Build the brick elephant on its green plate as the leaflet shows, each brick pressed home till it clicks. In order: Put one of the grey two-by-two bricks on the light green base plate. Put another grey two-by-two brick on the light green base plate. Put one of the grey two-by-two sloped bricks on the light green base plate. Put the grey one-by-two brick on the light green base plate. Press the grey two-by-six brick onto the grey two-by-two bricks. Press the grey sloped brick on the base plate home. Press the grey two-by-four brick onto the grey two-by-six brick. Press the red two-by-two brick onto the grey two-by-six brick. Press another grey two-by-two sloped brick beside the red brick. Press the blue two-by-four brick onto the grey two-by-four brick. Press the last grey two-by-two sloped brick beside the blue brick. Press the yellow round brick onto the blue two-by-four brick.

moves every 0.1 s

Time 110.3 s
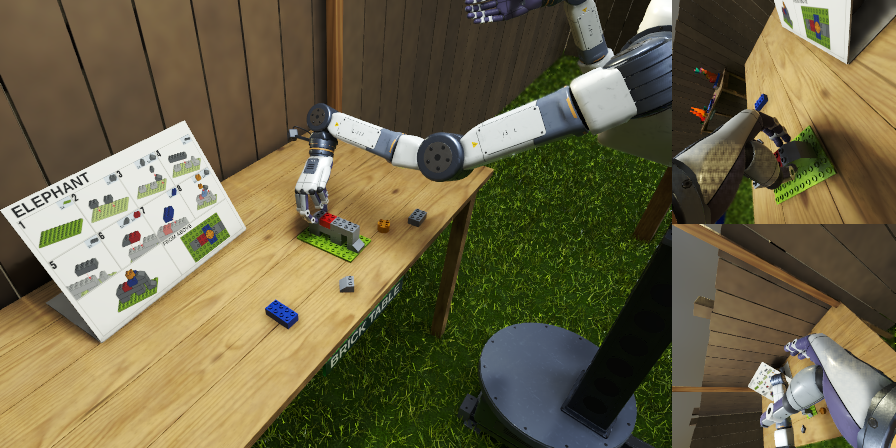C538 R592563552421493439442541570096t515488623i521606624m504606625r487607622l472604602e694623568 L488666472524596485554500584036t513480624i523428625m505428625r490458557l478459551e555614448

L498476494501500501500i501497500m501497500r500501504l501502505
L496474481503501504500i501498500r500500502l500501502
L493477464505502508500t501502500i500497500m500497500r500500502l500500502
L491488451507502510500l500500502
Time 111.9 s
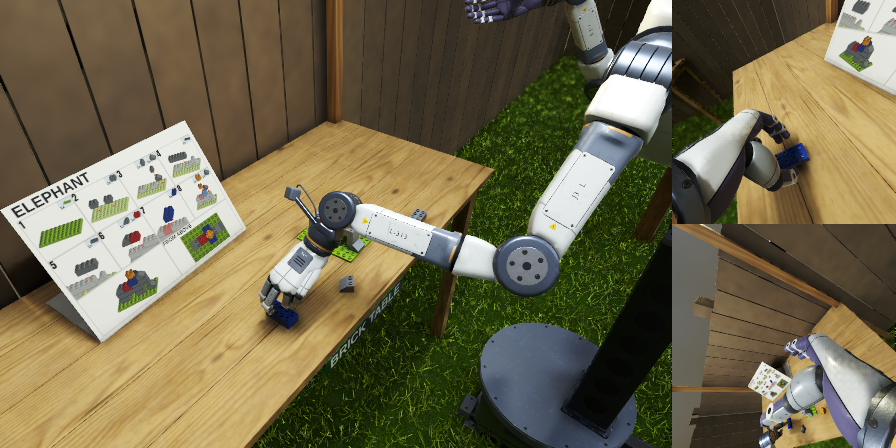C538 R592563552421493439442541570096t515488623i521606624m504606625r487607622l472604602e694623568 L472669405477596518562500578046t515484624i524423625m506423625r490460566l479461560e576627383

L499508496
L499503499
hold
hold
hold
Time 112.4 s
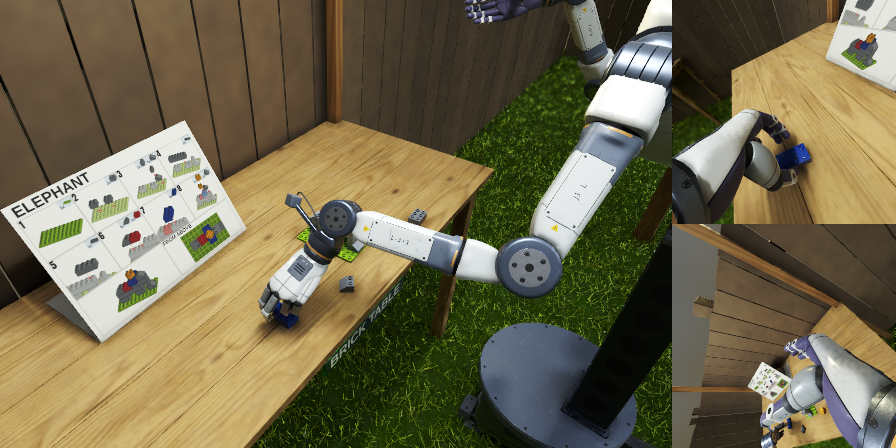C538 R592563552421493439442541570096t515488623i521606624m504606625r487607622l472604602e694623568 L472671404477596518562501578046t515484624i524423625m506423625r490460566l479461560e576627383

hold
L500509500
L500516500t500495500i500504500m500504500
L501516500
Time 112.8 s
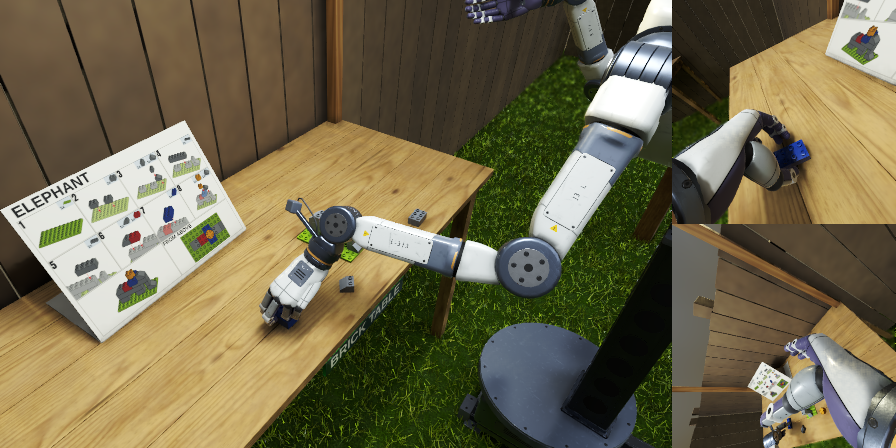C538 R592563552421493439442541570096t515488623i521606624m504606625r487607622l472604602e694623568 L472676404477596518562500578042t515482624i524425625m506425625r490460566l479461560e577628384

L500511500i500504500m500504500
L500507500t500497500i500504500m500504500
Lt500497500i500504500m500504500
Lt500497500i500504500m500504500
